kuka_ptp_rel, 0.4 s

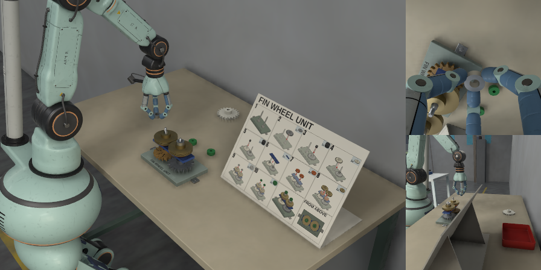R joints 1 -1 129 0 43 -1, 319 -4 983, -1 -1 -100, 100 1 -1, 21, tips 0 -17 147, 17 10 146, -16 10 147. Torso joints 254. Base. Camera -530 -1317 1883, 53 66 -54, 78 -62 1

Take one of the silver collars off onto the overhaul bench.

PTP_REL {A1 -6.67, A2 12.38, A3 1.31, A4 -1.95, A5 -13.68, A6 8.28}
GRIP(6.2)
SET_thumb({thumb_x 0.0, thumb_y 2.1, thumb_z -1.1})
SET_index({index_x -3.5, index_y -1.8, index_z -1.4})
SET_middle({middle_x 3.3, middle_y -1.7, middle_z -2.0})
